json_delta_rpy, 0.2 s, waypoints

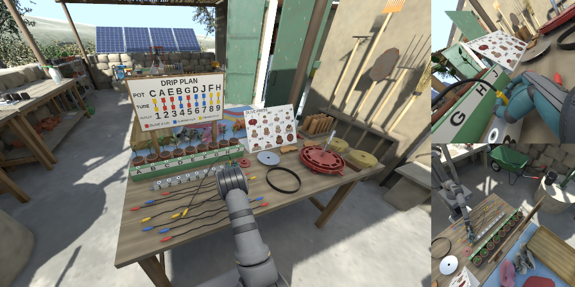R 658 -190 889, 98 15 -11, 14 -99 -5, 2, tips 17 29 90, 15 48 91, 5 38 53. Base. Head -20 34. Camera 21 129 1512, 78 -28 -56, -34 -94 0

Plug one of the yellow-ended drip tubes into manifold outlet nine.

{"arm": {"position": {"x": -1.1, "y": 0.6, "z": -4.4}, "rotation": {"roll": 0.6, "pitch": 0.4, "yaw": 0.0}, "thumb": {"thumb_x": 0.0, "thumb_y": -1.1, "thumb_z": 0.0}, "index": {"index_x": 0.6, "index_y": 0.5, "index_z": 0.0}, "middle": {"middle_x": 0.3, "middle_y": 0.1, "middle_z": 0.2}}, "base": {"forward": 0.1, "left": -0.2, "turn_left": 0.0}}
